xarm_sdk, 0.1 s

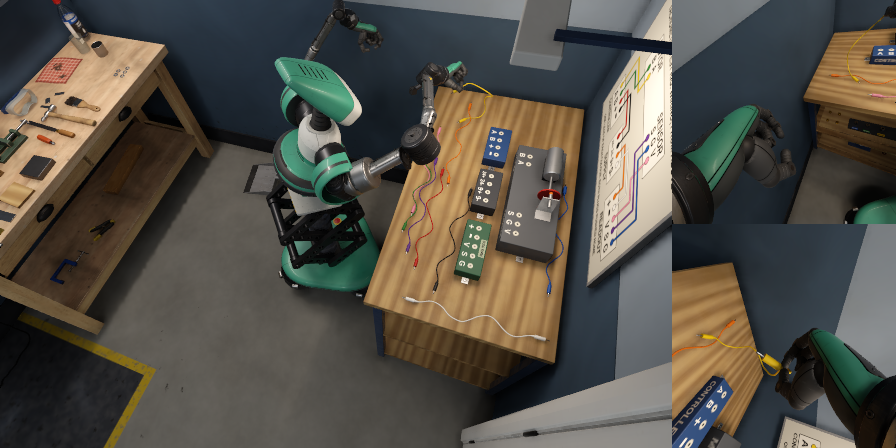R 645 17 237, 65 -39 -66, 52 85 1, 0, tips 17 38 107, 19 52 109, 7 45 63, -10 43 56, -22 41 51. L 423 392 218, 0 -34 -94, -100 -8 3, 9, tips 17 -30 106, 18 -64 108, 6 -43 74, -10 -40 66, -22 -39 60. Base. Camera -97 -999 1347, 7 50 -86, 94 -33 -11
right.set_servo_cartesian([645.3, 17.3, 237.3, 179.3, 49.0, 148.1])
right.set_gripper_position(0)
right.move_thumb(16.7, 37.6, 106.6)
right.move_index(18.9, 52.3, 108.6)
right.move_middle(6.6, 45.2, 62.7)
right.move_ring(-9.7, 42.9, 56.1)
right.move_little(-21.9, 41.5, 50.9)
left.set_servo_cartesian([423.2, 392.4, 217.8, 178.3, -19.9, -84.8])
left.set_gripper_position(79)
left.move_thumb(17.2, -29.8, 106.1)
left.move_index(17.9, -64.3, 107.6)
left.move_middle(6.3, -43.3, 74.3)
left.move_ring(-9.8, -40.1, 66.1)
left.move_little(-21.7, -39.0, 59.6)
base.move(0.0, 0.0, 0.0)

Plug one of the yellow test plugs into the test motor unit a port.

right.set_servo_cartesian([662.1, -35.3, 223.7, 179.2, 52.9, 143.0])
right.move_thumb(18.7, 48.6, 100.6)
right.move_index(20.9, 41.3, 101.6)
right.move_ring(-9.8, 43.0, 55.9)
right.move_little(-21.3, 41.7, 51.6)
left.set_servo_cartesian([422.9, 392.1, 217.8, 178.3, -19.8, -84.7])
left.set_gripper_position(82)
left.move_thumb(17.3, -30.2, 106.3)
left.move_index(17.9, -64.4, 107.7)
left.move_middle(6.2, -43.4, 74.9)
left.move_ring(-9.9, -40.1, 65.7)
left.move_little(-20.9, -39.0, 59.7)
base.move(0.0, -0.1, 0.0)
